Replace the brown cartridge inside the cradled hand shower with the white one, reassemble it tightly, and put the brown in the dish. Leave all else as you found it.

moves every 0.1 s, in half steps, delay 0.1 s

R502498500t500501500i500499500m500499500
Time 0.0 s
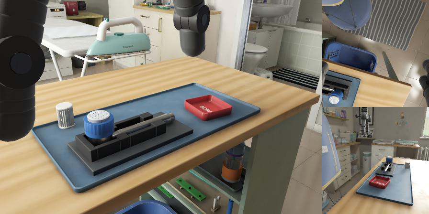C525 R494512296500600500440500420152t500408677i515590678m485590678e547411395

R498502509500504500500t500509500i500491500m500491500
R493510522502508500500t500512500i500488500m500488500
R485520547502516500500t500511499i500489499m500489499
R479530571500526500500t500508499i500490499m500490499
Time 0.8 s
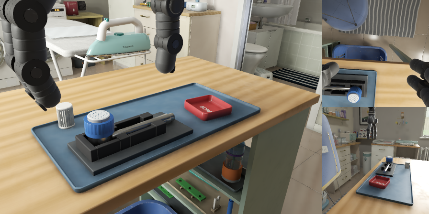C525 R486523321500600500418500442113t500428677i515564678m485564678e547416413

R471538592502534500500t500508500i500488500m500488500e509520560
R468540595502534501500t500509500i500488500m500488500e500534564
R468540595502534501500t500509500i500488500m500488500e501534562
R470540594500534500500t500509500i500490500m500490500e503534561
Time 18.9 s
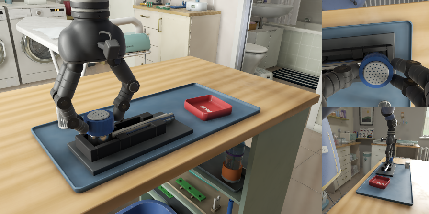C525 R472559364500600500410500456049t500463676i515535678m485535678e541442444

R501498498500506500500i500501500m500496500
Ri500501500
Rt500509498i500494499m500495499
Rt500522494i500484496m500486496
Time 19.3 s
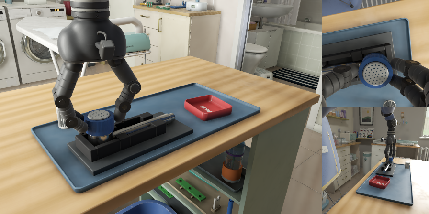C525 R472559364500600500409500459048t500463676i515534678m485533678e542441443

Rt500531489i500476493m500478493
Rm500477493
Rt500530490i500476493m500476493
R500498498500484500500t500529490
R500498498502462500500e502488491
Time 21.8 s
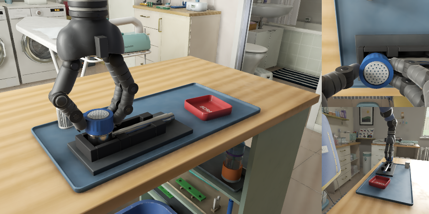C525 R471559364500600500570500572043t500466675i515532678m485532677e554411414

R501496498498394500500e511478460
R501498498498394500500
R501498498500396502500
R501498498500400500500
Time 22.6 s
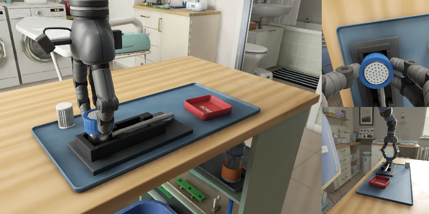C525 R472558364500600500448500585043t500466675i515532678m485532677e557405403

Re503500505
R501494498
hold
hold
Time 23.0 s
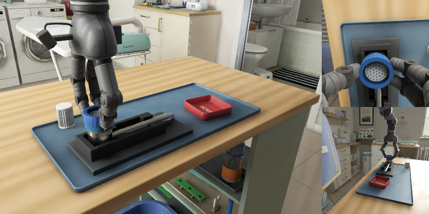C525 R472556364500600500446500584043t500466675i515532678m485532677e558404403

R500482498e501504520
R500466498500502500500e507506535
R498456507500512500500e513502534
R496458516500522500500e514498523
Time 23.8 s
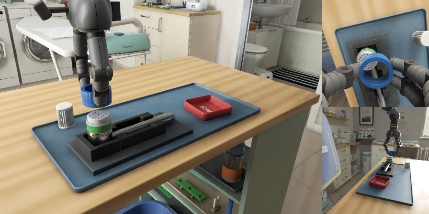C525 R470547371500600499469500595043t500466675i515532678m485532677e562405414

R487506547502536500500
R488510544500536500500
R488514542500536500500
R488518542502536500500
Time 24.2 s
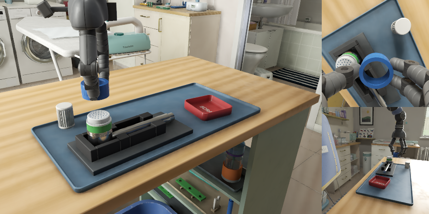C525 R467549380500600499492501600043t500466675i515532678m485532677e562408420

R487522538502536500500
R490530535502538500500
R493536529502538501500
R493540522500536502500
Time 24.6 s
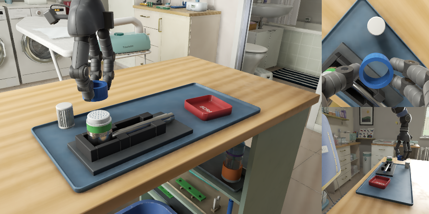C525 R465554389501600499519500598043t500466675i515532678m485532677e559413427

R495544514500536502500
R498548507500536500500e472536521
R499548502502534500500
R500546500502530500500
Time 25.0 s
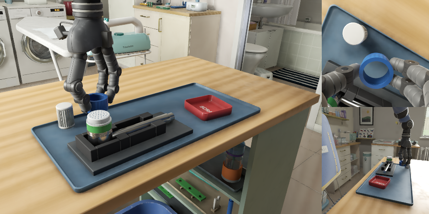C525 R463565394500600499548500588043t500466675i515532678m485532677e553422433

R501538498500518500500
R501526498500506502500
R501512498
hold
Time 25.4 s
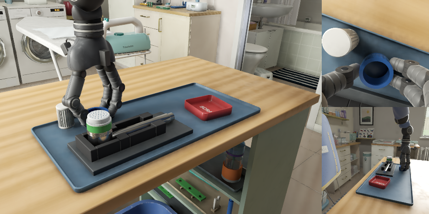C525 R463573394500600500557500582043t500466675i515532677m485532677e550426436

hold
Rt500522494i500481495m500482495
R501498498t500508499i500493499m500494499
R501496496t500499500i500501500m500501500
R499494496t500498500i500502500m500502500
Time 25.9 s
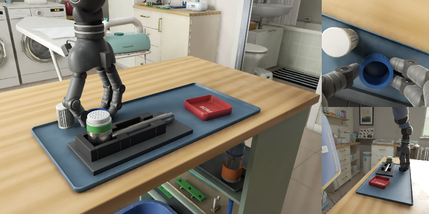C525 R463573394500600500557500582045t500465676i515532678m485532677e550426436

R500482498t500498499i500503500m500503500
R501466496t500498500i500503500m500503500
R505444486500498500500t500498500i500503500m500503500
R508428473501496498500t500499500
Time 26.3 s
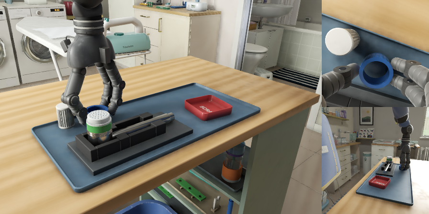C525 R464568393500600500557500582051t500462676i515536678m485536678e553423435

R513426451501494498500t500499500i500502500m500502500e519460462
R517436430502494500500
R520450417502494500500
R522458414501494498500
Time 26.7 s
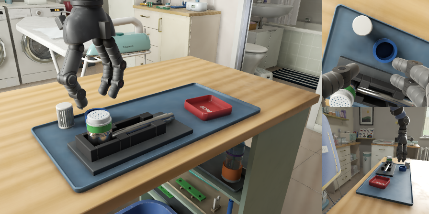C525 R467554382500600501554499584054t500461676i515538678m485538678e557414426

R521468418501494498500t500499500
R519476427t500499500
R514492447500498498500t500499500
R509502469500498498500t500499500
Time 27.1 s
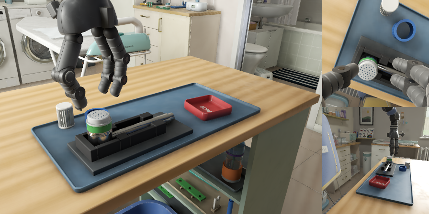C525 R471548366501600502551498586055t500460676i515538678m485538678e556411419

R502504485t500500501
Rt500500501
hold
R501498498
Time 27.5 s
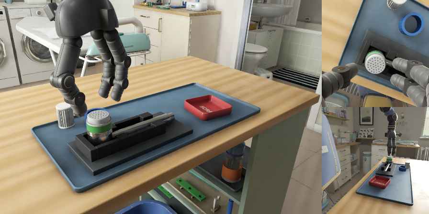C525 R471549364501600502550498586056t500460677i515538678m485538678e555412419

R501500498
R501514496e491504496
R501530496
R501540496
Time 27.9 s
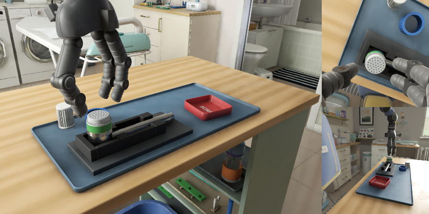C525 R471551364502600502550498586056t500460677i515538678m485538678e554413418

R500542498t500504500i500496500m500497500
R500532498t500505500i500495500m500496500
R501518498t500505500
R501506498500496500500t500505500i500495500m500496500
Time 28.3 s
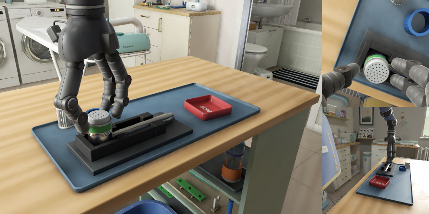C525 R471559363502600502550498586049t500464677i515535678m485535678e550416419

R501500498500494500500t500505500i500495500m500496500
Rt500505500m500496500
Rt500502500i500500501m500496501
Rt500500499i500501500m500500501
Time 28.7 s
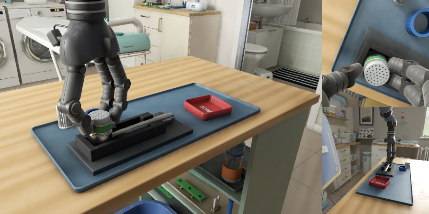C525 R471559363502600502548498588040t500468677i515531678m485531678e550416419

Rt500504499i500497499m500499500
R500496498t500507498i500494498m500497498
R501484498i500495499
R502470500m500496499
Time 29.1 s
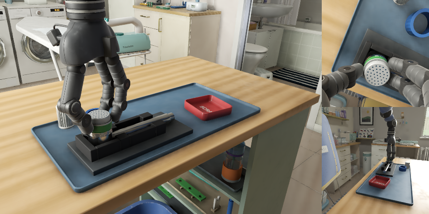C525 R471558364502600502548498588039t500470676i515531678m485531678e551416419

R505464513t500506498i500495499m500495499
R511468534t500507498
R519484561500502500500t500508498i500494499m500494499e537490534
R527502582500504500500i500493499
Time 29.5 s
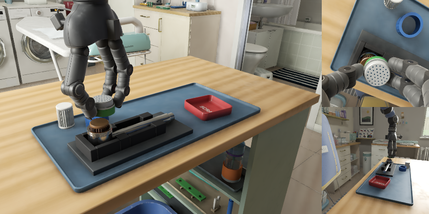C525 R474553371501600502549498587038t500470676i515530678m485531678e558412423

R530516594500504500500
R530522596502504500500
R530524594502504500500e532510552
R529524590502504500500e533510549
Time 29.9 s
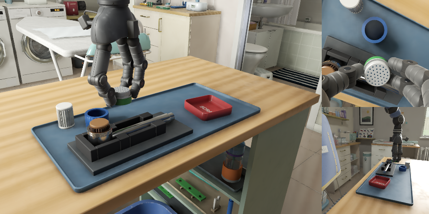C525 R479557389501600502551498586038t500470676i515530678m485531678e564414433

R528534586502504500500e524520556
R526546578e511548578
R516556554502502500500e495556571
R509560529502502500500
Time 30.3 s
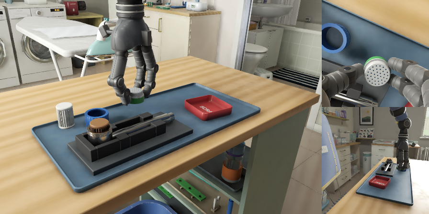C525 R485567408502600501553498585038t500470676i515530678m485531678e569422450

R504546507502502500500
R503528495e485532524
R501510496e491524521
hold
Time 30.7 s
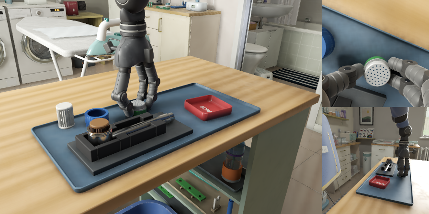C525 R485574410501600502554498584038t500470676i515530678m485531678e566428454

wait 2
Rt500504499i500497499m500497499
R501498498t500499500i500499500m500499500
Rt500498500i500502500m500502500
R499492496t500497500i500503500m500503500
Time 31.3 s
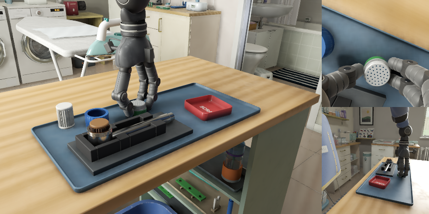C525 R486574410501600502554498584039t500469676i515531678m485531678e566428455

R499478496t500496500i500504500m500504500
R499460496500498500500t500495500i500505500m500505500
R499440486500488500500t500496500m500502500
R492428469500476500500t500502500i500497499m500496500e518460467
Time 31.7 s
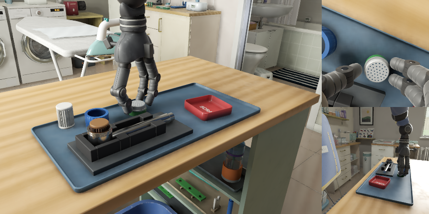C525 R485570410502600502553498585047t500465676i515535678m485535678e568426454

R483436440500468500500m500497500e498460449
R475450418502464500500t500502501i500497500
R472466404502462500500t500501500i500499500m500499500
R471474400500462500500t500505499i500496499m500495499
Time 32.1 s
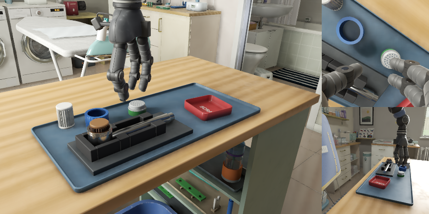C525 R481556396501600503531497595044t500466677i515533678m485533678e566416440

R470478398498462500500t500502500i500499500m500499500e462488437
R471480400498462500500t500499500e463488433
R474484404500464500500m500501501
R476488413500468500500
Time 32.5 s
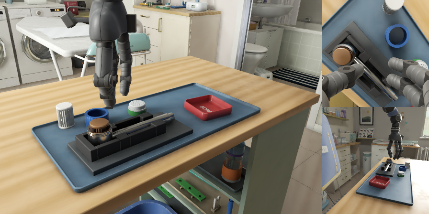C525 R476552378500600503506497600040t500469676i515531678m485531678e560413429

R482500438498476500500
R489508464498486500500
R496508484498494500500
hold
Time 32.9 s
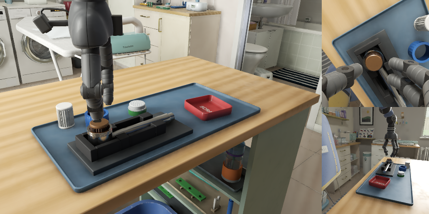C525 R472553364500600503488497599042t500467676i515532678m485532678e554413419

hold
hold
R501508496
R501522496
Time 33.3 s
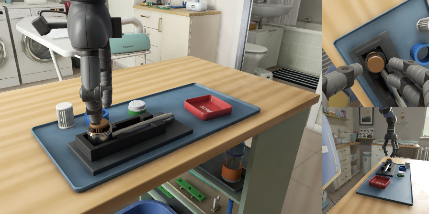C525 R472553364500600502487498599042t500467676i515532678m485532678e554413420

R501530498
R501530498t500503500i500496500m500495499
R501522498t500504500
R501512498i500496500m500495500
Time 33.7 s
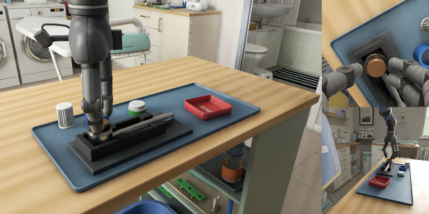C525 R472559363500600502487498599039t500468676i515530678m485530678e550417421

R501504498500496500500t500504500i500496500m500496500
R500500498500494500500t500504500i500496500m500496500
Rt500504500i500496500m500495500
Rt500500501i500496500
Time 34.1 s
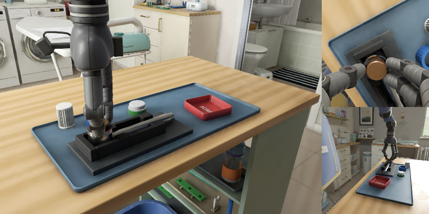C525 R472560363500600502485498599030t500473676i515526678m485525678e550417421

Rt500499500i500495500m500501500
R501498496i500495500m500501500
R501498496500502500500t500503499i500499499m500498499
R501498496500516500500t500507498i500496498m500494498e496502499
R500496498500536500500t500510498i500493498m500492498
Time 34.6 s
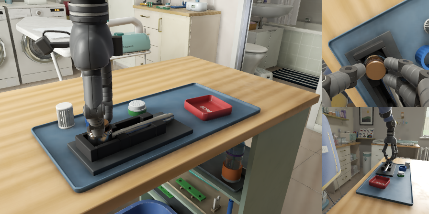C525 R472560363500600502487498599029t500473676i515524678m485524678e550417421

R500494498502566500500t500507498i500494498m500494498
R500492498502592500500m500493498
R500492498500602500500
R500490498500604500500t500507498i500494498m500493498e487530532
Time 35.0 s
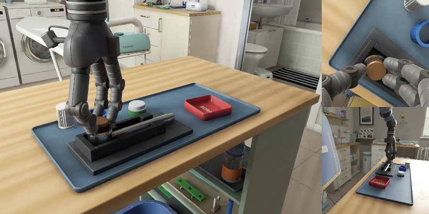C525 R471559363501600502547498588027t500474676i515523678m485523678e548422426

R500490498500604500500t500509497i500493498m500492498e488528528
R499488496502604500500
R500490498502594500500
R500492498502558500500
